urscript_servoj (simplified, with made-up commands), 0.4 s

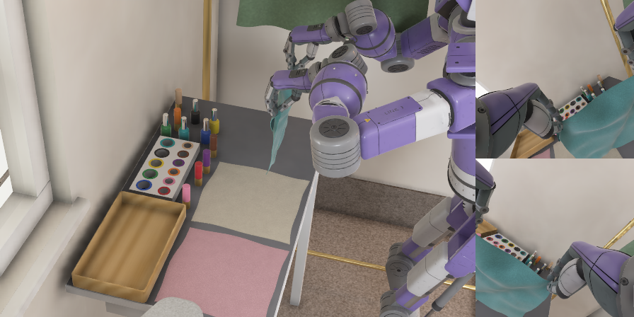R joints 47 28 -33 137 9 -102 43, 457 -116 265, 28 0 -96, 96 1 28, 0, tips 15 34 124, 21 49 125, 4 47 126, -13 47 121. L joints 94 43 -86 135 27 -94 88, 454 84 265, 27 0 -96, -96 -1 -27, 0, tips 18 -37 124, 22 -50 126, 4 -45 124, -13 -47 122. Torso joints 495. Base. Camera 205 1520 1281, 18 -76 -63, -96 -26 4
right: servoj([0.8182, 0.4841, -0.5699, 2.3946, 0.1520, -1.7836, 0.7444])
right: rq_move(255)
right: set_thumb([0.015, 0.034, 0.124])
right: set_index([0.021, 0.049, 0.125])
right: set_middle([0.004, 0.047, 0.126])
right: set_ring([-0.013, 0.047, 0.121])
left: servoj([1.6427, 0.7556, -1.5012, 2.3639, 0.4701, -1.6335, 1.5440])
left: rq_move(255)
left: set_thumb([0.018, -0.037, 0.124])
left: set_index([0.022, -0.050, 0.126])
left: set_middle([0.004, -0.045, 0.124])
left: set_ring([-0.013, -0.047, 0.122])
set_torso([0.495])
set_base([0.000, 0.000, 0.0000])

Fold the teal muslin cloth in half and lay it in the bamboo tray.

right: servoj([0.7010, 0.6220, -0.3947, 2.4487, 0.3639, -1.7865, 0.7176])
right: set_thumb([0.017, 0.047, 0.120])
right: set_index([0.020, 0.040, 0.121])
right: set_middle([0.004, 0.042, 0.123])
left: servoj([1.6145, 0.5621, -1.4917, 2.3099, 0.5691, -1.7606, 1.6130])
left: set_thumb([0.017, -0.049, 0.119])
left: set_index([0.020, -0.041, 0.122])
left: set_middle([0.005, -0.042, 0.123])
